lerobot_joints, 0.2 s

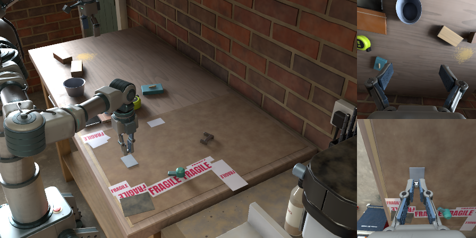R joints 102 105 -107 124 -96 86 -67, 275 -496 953, -1 1 -100, 100 -5 -1, 11. L joints 107 28 -87 101 -74 97 -106, 447 70 1137, 0 0 -100, 0 100 0, 96. Torso joints 393. Base. Camera -182 -1422 1760, 48 67 -56, 81 -59 -1
{"right_j1.pos": 102.1, "right_j2.pos": 105.2, "right_j3.pos": -107.4, "right_j4.pos": 124.0, "right_j5.pos": -95.9, "right_j6.pos": 86.1, "right_j7.pos": -67.4, "right_grip.pos": 11, "left_j1.pos": 107.1, "left_j2.pos": 28.0, "left_j3.pos": -87.3, "left_j4.pos": 100.7, "left_j5.pos": -74.3, "left_j6.pos": 97.2, "left_j7.pos": -105.8, "left_grip.pos": 100, "t1.pos": 393.1, "forward.pos": 0.0, "left.pos": 0.0, "turn_left.pos": 0.0}

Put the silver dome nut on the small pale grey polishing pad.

{"right_j1.pos": 100.3, "right_j2.pos": 104.4, "right_j3.pos": -109.4, "right_j4.pos": 123.2, "right_j5.pos": -97.9, "right_j6.pos": 82.5, "right_j7.pos": -67.2, "right_grip.pos": 0, "left_j1.pos": 107.1, "left_j2.pos": 27.9, "left_j3.pos": -87.3, "left_j4.pos": 100.7, "left_j5.pos": -74.3, "left_j6.pos": 97.2, "left_j7.pos": -105.9, "left_grip.pos": 100, "t1.pos": 393.1, "forward.pos": 0.1, "left.pos": -0.2, "turn_left.pos": 0.0}
